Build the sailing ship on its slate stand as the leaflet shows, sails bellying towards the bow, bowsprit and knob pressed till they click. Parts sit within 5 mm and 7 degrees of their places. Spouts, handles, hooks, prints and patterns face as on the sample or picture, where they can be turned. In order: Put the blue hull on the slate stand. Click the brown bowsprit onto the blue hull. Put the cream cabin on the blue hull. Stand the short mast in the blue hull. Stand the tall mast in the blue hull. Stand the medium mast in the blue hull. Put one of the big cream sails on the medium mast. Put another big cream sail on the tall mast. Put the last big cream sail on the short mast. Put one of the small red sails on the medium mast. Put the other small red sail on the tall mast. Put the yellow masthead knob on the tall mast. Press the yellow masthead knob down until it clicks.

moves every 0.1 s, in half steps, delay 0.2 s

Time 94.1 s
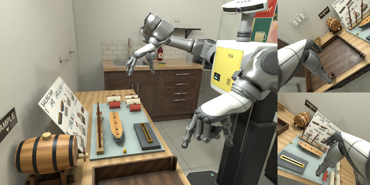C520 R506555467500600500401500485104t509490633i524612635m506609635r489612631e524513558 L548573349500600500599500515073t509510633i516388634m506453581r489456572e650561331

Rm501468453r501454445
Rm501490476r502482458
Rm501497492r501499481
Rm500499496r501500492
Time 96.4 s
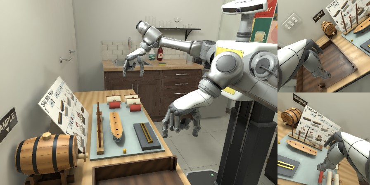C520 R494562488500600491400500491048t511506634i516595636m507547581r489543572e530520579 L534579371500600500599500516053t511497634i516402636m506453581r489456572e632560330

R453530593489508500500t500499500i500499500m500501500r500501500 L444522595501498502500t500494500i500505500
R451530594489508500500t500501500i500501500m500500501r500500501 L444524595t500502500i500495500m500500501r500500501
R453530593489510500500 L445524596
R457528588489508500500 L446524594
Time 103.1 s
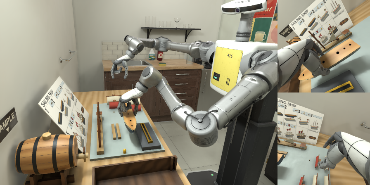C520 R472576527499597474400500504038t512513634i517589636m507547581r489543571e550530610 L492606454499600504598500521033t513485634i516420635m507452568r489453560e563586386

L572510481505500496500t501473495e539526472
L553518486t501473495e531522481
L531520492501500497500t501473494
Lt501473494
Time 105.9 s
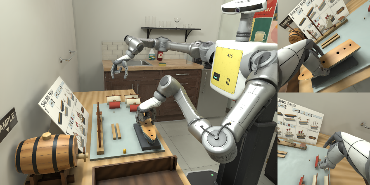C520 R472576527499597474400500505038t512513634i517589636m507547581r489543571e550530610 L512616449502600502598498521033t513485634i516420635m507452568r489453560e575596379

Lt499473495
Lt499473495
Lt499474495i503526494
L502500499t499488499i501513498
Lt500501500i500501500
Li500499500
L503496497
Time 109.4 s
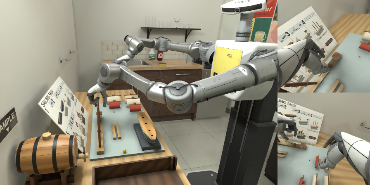C520 R472576527499597474400500505038t512513634i517589636m507547581r489543571e550530610 L449603474514597519596491476021t514475634i516423636m507453580r489456572e544565413

L503560497
L504544499
L504522499
hold
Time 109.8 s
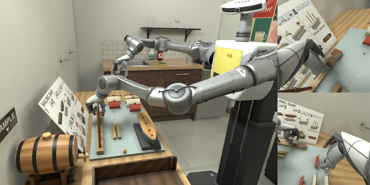C520 R472576527499597474400500504038t512513634i517589636m507547581r489543571e550530610 L447617474514597520596492474021t514475634i516423636m507453580r489456572e545569418

hold
hold
hold
L504508499t501497500i500502500
L503516497t501495500i500505500
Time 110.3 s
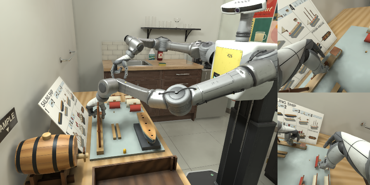C520 R472576527499597474400500504038t512513634i517589636m507547581r489543571e550530610 L447620474513597520596492475021t514475634i516423636m507453580r489456572e546571418

L505520496t501495500i500505500
L506516498t501495500i500506500
L504508499t501496500i500506500
Lt501496500i500506500
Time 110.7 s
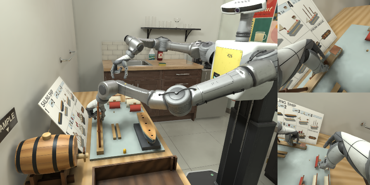C520 R472576527499597474400500505038t512513634i517589636m507547581r489543571e550530610 L447623474513597520596492475015t515471634i517427636m507453580r489456572e546572419

Lt500496500i500506500
Lt501496500i501506500
Lt501496500i501506500
Lt500499500i500503500
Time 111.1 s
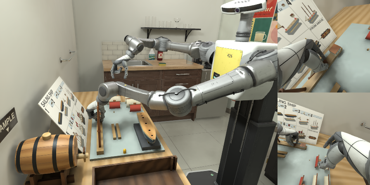C520 R472576527499597474400500504038t512513634i517589636m507547581r489543571e550530610 L447625474513597520596492475007t516467634i517434636m507453580r489456572e546572420

Lt500495499i500505498r500500499
Lt501491497i502509496m500500497r500500497
Lt501488496i502512495
Lt501488496i502511496m500500496r500500497
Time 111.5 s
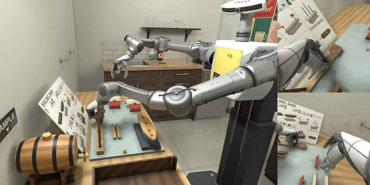C520 R472576527499597474400500504038t512513634i517589636m507547581r489543571e550530610 L447625474513597520596492475005t516466635i517437636m507453580r489456572e546572420

Lt501488497m500500497r500500497
Lt501488497i502511497m500500497r500500497
Lt501488497m500500497r500500497
hold
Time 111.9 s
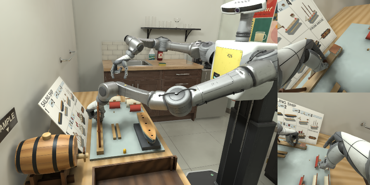C520 R472576527499597474400500504038t512513634i517589636m507547581r489543571e550530610 L447625474513597520596492475003t516464634i517437635m507452576r489456568e546572420

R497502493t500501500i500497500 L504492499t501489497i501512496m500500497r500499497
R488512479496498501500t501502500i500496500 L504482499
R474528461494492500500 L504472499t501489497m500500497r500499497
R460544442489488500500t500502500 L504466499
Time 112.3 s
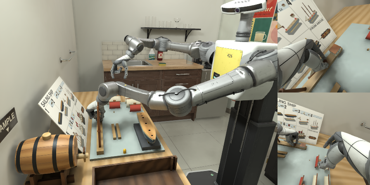C520 R471576527499597474400500505038t512513634i517588636m507547581r489543571e550530609 L447624474513597520596492475003t516464634i517437636m507452573r489456564e546572420

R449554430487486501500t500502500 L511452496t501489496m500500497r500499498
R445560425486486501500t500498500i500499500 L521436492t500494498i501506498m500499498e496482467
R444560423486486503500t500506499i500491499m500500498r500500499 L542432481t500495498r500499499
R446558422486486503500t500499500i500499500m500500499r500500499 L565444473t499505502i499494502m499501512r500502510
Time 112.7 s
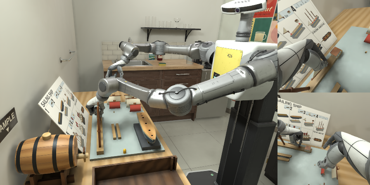C520 R463585516502595468400501497034t513516634i517585636m507547581r489543571e543539602 L448617474513597520596493475000t517458633i518445633m507452569r489455561e546571417

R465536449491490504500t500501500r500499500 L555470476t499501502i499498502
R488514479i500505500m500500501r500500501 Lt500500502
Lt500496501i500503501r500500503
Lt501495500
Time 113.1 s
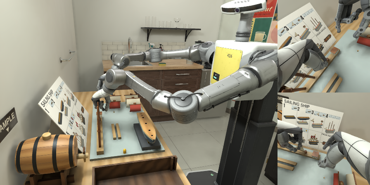C520 R453596502505592460401500487032t513517634i517583636m507547579r489543571e536550589 L457607470512597520597493475000t517460634i518442635m507453578r489456568e548573404

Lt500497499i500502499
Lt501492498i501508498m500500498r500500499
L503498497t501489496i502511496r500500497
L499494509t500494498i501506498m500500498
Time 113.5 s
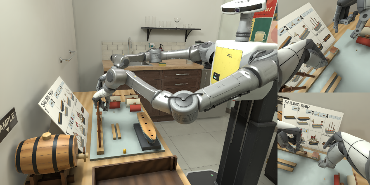C520 R453596502504591459401499487033t513517634i517585635m507547580r489543572e536550589 L458607470513597519596492475000t517457635i518443636m506453580r489456571e548572404

L495490526t499506499i500493500r500500499
L483492533t497517500i498480501m500500501r500500502
L467500530t497518500i498480500m500500502r500500503
L460514513
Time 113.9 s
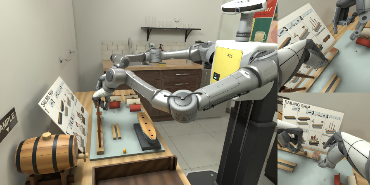C520 R453596501504591460401499487033t513517634i517585635m507547580r489543572e536550589 L457606472513597520596492475000t517457634i518444635m506453578r489456569e547571406

L464528497
L478540487
L490542487
L501542491
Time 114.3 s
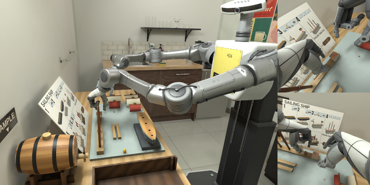C520 R452596502504591459401499487033t513517634i517585635m507547580r489543572e536550589 L449609476514597519596491474019t514474634i516424635m506453580r489456571e544567416

L503538492
L504524494
L505510496
hold
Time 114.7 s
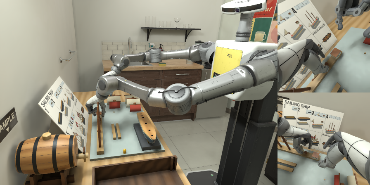C520 R453596502504591460401499487033t513517634i517585635m507547580r489543572e536550589 L447618474513597520596492474020t514475634i516424635m506453580r489456571e545570418

R504498499
hold
hold
L505502496503498503500t500499500i500501500
L507510495504498505500t501495500i500504500
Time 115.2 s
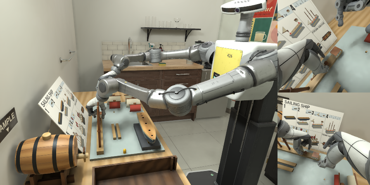C520 R453596502504591459401499487033t513517634i517585635m507547580r489543572e536550590 L447620474513597520596492475020t514475634i516424635m506453580r489456571e546571418

L507514495i500505500
L505514496503500501500t501495500i500505500
Lt501496500i500505500
Lt501496500i500505500
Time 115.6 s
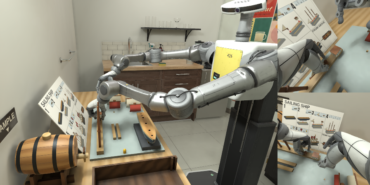C520 R453596502504591460401499487033t513517634i517585635m507547580r489543572e536550590 L448622473511597521597495475014t515471634i517427636m506453580r489456571e547573416

Li500505500
Lt500496500i500506500
Lt501496500i501506500
L504498499t501496500i501506500
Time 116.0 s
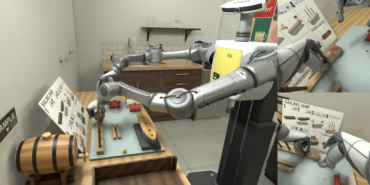C520 R453596502504591459401499487033t513517634i517585635m507547580r489543572e536550590 L448623473511597522597495475007t516467634i517433636m506453580r489456571e547574417

Lt500498499i500503499
Lt501493498i501508497m500500498r500500498
Lt501487496i502513495m500500496r500500497
Lt501485496i502514495r500500497
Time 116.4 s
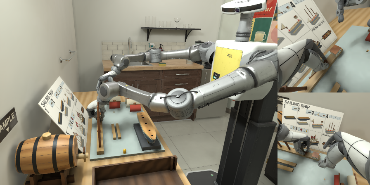C520 R453596502504591459401499487033t513517634i517585635m507547580r489543572e536550590 L448623473511597522597495475004t516465634i517436636m506453580r489456571e547574417

Lt501485495m500500497r500500497
Lt501485495m500500497r500500497
Lt501488496i502512496m500500497r500500497
L502500499497500499500t501491498i502509497m500500497r500500497
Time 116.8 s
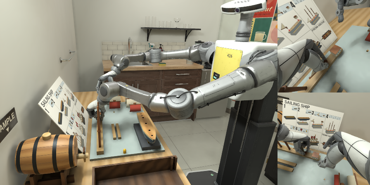C520 R453596502504591459401499487033t513517634i517585635m507547580r489543572e536550590 L448623473511597522597495475003t516464634i517437635m506452576r489456568e547574417

L503504501495500498500t500493498i501507498m500500497r500499497
L503508501495500498500t501494498i501506498m500500497r500499497
L503508503495502498500t500495499i500505499
Lt500496499i500504499r500499500
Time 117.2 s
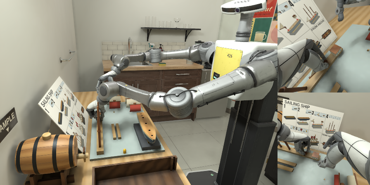C520 R453596502504591459401499487033t513517634i517585635m507547580r489543572e536550590 L447624474512597520597493475004t516465634i517437636m507452572r489456564e547573418

L504502499499500498500i500503499m500500501r500500502
Lt500496499m500500502r500500503
L504500499i500502499m500501503
Lm500501503r500500502
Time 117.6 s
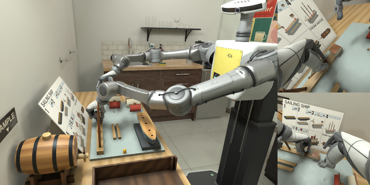C520 R453596502504591459401499487033t513517634i517585635m507547580r489543572e536550589 L447625474513597518596491475004t516465634i517437636m507452572r489455564e546572420

Lt500497500r500501502
Lm500500502
hold
Lt501494498i501504499r500500501
Lt501490497i501508498
Lt502485495i502513496m500500497r500499498
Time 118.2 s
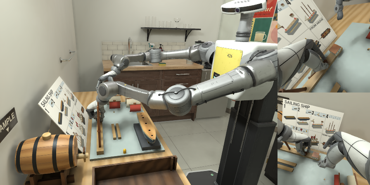C520 R453596502504591459401499487033t513517634i517585635m507547580r489543572e536550589 L447625474513597518596491475004t516466635i517437635m507453576r489456567e546572421

L504490499t502485495i502514495r500500497
L506482498t502485495m500500497r500500497
L506476498t501486495m500500497r500499497
L506474498t501486496m500500497r500499497
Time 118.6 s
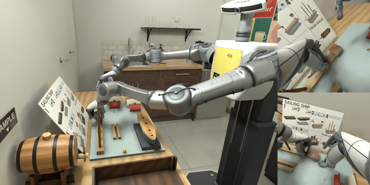C520 R453596502504591459401499487033t513517634i517585635m507547580r489543572e536550589 L447625474513597518596491475002t516464634i517437635m507453574r489456566e546572420

L506458498t501486496m500500497r500499497
L513444495
L535434486t501486495m500499498r500499498e501492452
R502500495 L560434472t501486495m500499498
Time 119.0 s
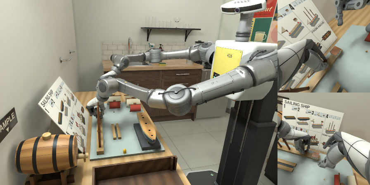C520 R453596502504591459401499487033t513517634i517585635m507547580r489543572e536550590 L447619474513597518597492475003t516464634i517437635m507453570r489455562e545570418

R495508487498498501500 L584452461t501486495m500499498
R487518477496496500500 L598472453t501486496
R480530469496494500500 L602486443
R477540464494494500500 L600488438499502498500
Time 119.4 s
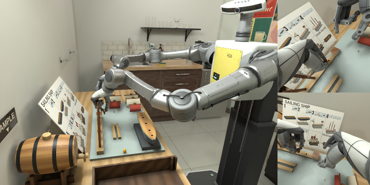C520 R452597501504591459401499486033t513517634i517585635m507547580r489543572e535551589 L458607470512598518597492475003t516464634i517438635m507452568r489454560e548573404

R478546466494494500500 L598488432t501485496
R483548472494496502500 L594488427
R488550479496498501500 L591488424e557510416
R492552484498498501500 L588486423
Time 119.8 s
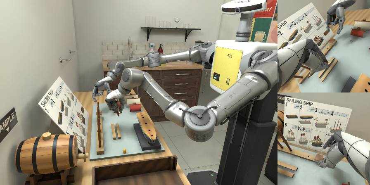C520 R447605494507589456402499482033t513517634i517585635m507547580r489543572e533558581 L478604458511598518597493475003t516464634i517438635m507451568r489454560e560581385

R496546489 L587486421
R500538494 L586486417
R502520499 L584486418
R504508500 L583490421499502498500
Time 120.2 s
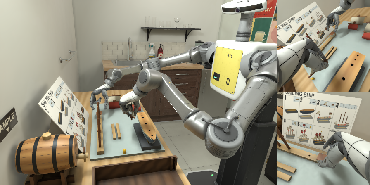C520 R445615491508589454402499480033t513517634i517585635m507547580r489543572e532565575 L496601442512598518597493475003t516464634i517437635m507452568r489454560e573583367

R503498501 L575504428
L564520439
L542532460
L521536481
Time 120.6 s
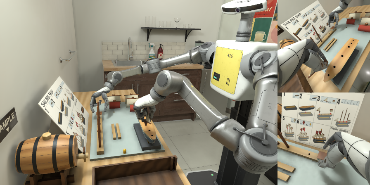C520 R445618490508589454402498480033t513517634i517585635m507547580r489543572e533567574 L513600426512598518596493475003t516464634i517437635m507452568r489454560e590582352

L506524493
L502510499
R503498501
hold
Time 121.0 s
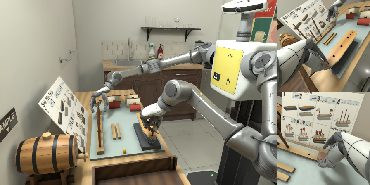C520 R445618490508589454402498480033t513517634i517585635m507547580r489543572e533567574 L519606420513598518596492474003t516464634i517437635m507452568r489454560e599584348

hold
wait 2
R503498503 L501498504
hold
R501498504
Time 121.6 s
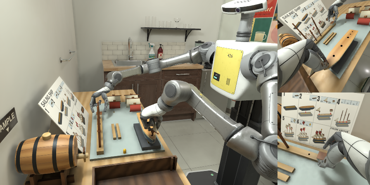C520 R445618490508589454402498480033t513517634i517585635m507547580r489543572e533567574 L519606421513598517596492474003t516464634i517437635m507452568r489454560e599584349

hold
hold
R504510499498500501500t501502500i500499500 L502502499503502503500
R504522500t501506500i500495500 L502504499505502507500t501487496i502512496
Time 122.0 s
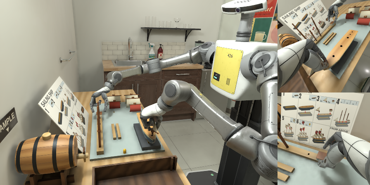C520 R444619491508589454402498480033t513517634i517585635m507547580r489543572e533567574 L519606421513598517596492474003t516464634i517437635m507452568r489454560e599584349

R503526501 L502506499504500505500
R502522499i500496500 L502504499503500503500t502487496
R504514499t501503500i500496500 L502506499t502488496
Rt501503500i500496500 L502510499t502488496i502511496
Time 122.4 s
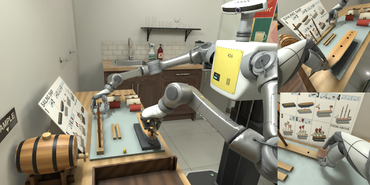C520 R444623491507588453402498480026t514522634i517581635m507547580r489543572e533569573 L518607421510597520596495473003t516464634i517437635m507452568r489454560e601586349

R503498501t501504500i500496500 L503512501t502488496
Rt501504500i500496500 L503512501
Rt501504500i500496500
Rt501504500i500496500
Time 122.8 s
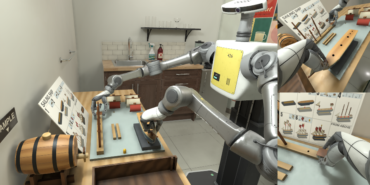C520 R445624491507588454402498480020t514526634i517577635m507547580r489543572e534570573 L518610421510597520596496473003t516464634i517437635m507451568r489454560e603587349

Rt500504500i499496500 L503498501
Rt500501500i500498500
Rt500505499i500494499m500500498r500500498
Rt500510497i501490497m500500496r500500497
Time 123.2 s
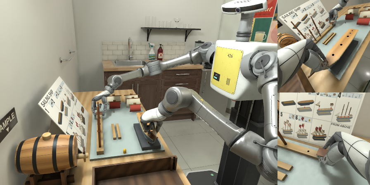C520 R445624491507588453402498480016t515528634i516574636m507547580r489543572e534570573 L518611421510597520596496473003t516464634i517437635m507451568r489454560e603588349

Rt500511497i501489497r500500497
Rt501512497i502488497m500500497r500500497
R503496501t501516496i502485496m500500497r500500497
R503486501t502526492i504475492m500500497r500500497
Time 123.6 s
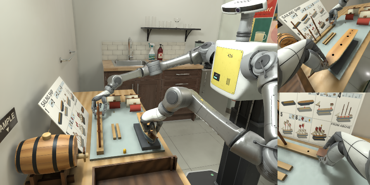C520 R445625491507588454402498480014t515529634i516572635m507547577r489543569e534570573 L518611421510597520596496473003t516464634i517437635m507451568r489454560e603588349

R503474501t503534487i505468487m500500497r500500497
R506456500t503534487m500500497r500501497
R514444497t503534487m500500497r500501497
R537434490t503533487i505468487m500500497r500501497
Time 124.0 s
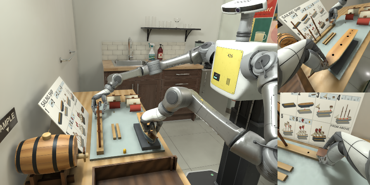C520 R445621491507588453402498480013t515530634i517572635m507547573r489544565e533569573 L518611421510597520596496473003t516464634i517437635m507451568r489454560e603588349

R563436484t503533487m500501497
R586450479t503533487r500501498
R601466474497500499500t503533487m500501498
R611480470497498499500t503532487m500501499r500502499e518494536
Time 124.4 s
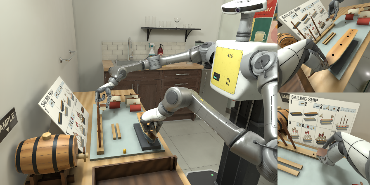C520 R453609488507588453402497481013t515531634i521572635m507547569r489545562e533561580 L518611421510597521596496473003t516464634i517437635m507451568r489454560e603588349

R611484470t503532487
R611482470499498498500t504532487
R611482470t504532487
R612484469497500499500t504532488
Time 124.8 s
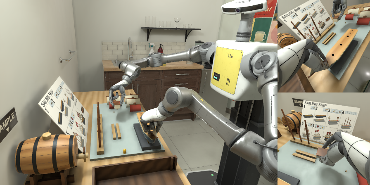C520 R475605483506588452402496481013t515531634i521572636m507549568r489547560e537558589 L519611421510597521596496473003t516464634i517437635m507451568r489454560e603588349

R609486471t504532488
R601496474499498498500t505532487
R589510476499498498500t505532487
R562526482t505532487
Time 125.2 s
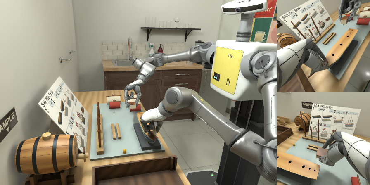C520 R497602477506587451402496481013t515531634i521572636m507549568r489547560e539558592 L519611421510597520596496473003t516464634i517437635m507451568r489454560e603588349

R533530491
R512522498
R504508500
hold
